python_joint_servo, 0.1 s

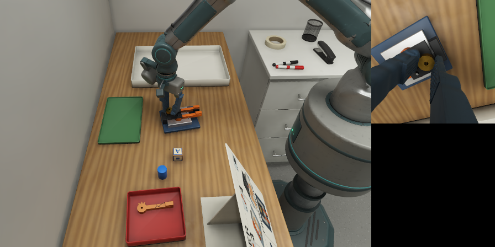R joints -15 52 89 0 39 111, 626 163 65, 1 0 -100, 99 -11 1, 23. Torso joints 252. Base. Camera 282 788 736, 27 -63 -73, -91 -42 3
arm.servo_j([-0.267, 0.901, 1.548, 0.002, 0.681, 1.944])
arm.gripper.move(0.023)
torso.move(0.252)
base.move(0.000, 0.000, 0.000)

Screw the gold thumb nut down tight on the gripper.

arm.servo_j([-0.261, 0.895, 1.559, -0.003, 0.677, 2.381])
arm.gripper.move(0.038)
